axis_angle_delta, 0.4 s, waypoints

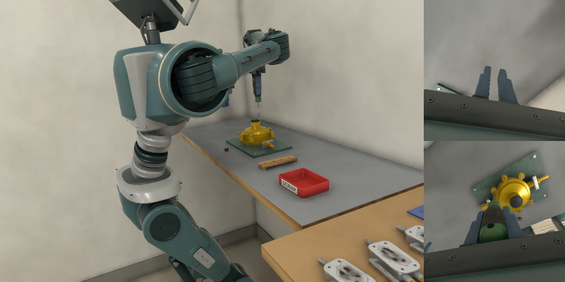R 465 121 213, -1 -1 -100, -35 -94 1, 31. L 463 401 130, 0 0 -100, 96 27 0, 15. Base. Camera -234 -866 380, 41 87 -29, 88 -45 -11

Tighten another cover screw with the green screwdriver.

right position: 0.0 -0.1 -0.2; rotation: -0.01 0.01 1.00 46.4; gripper: 0.0
left position: 0.0 0.0 0.0; rotation: -0.61 0.19 -0.77 0.3
